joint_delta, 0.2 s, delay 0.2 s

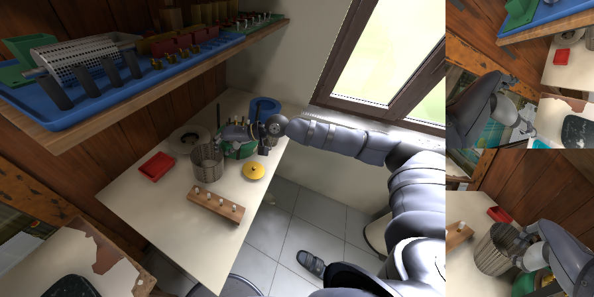R joints 70 57 -81 105 99 -29 -26, 546 -119 142, 18 32 -93, 46 81 37, 22, tips 15 28 125, 24 65 125, 7 65 125, -10 41 66, -21 39 59. L joints 125 94 -63 124 105 -110 33, 299 399 432, 0 0 -100, -100 0 0, 96, tips 15 12 123, 21 -106 124, 4 -106 125, -13 -107 122, -28 -104 102. Torso joints 680. Base. Head -13 46. Camera 128 -19 593, 68 -16 -72, -23 -97 0

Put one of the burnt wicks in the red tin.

R592425523358569357471500i500500500m500500500r500500500l500500499 L501499501500500499501500 E501500
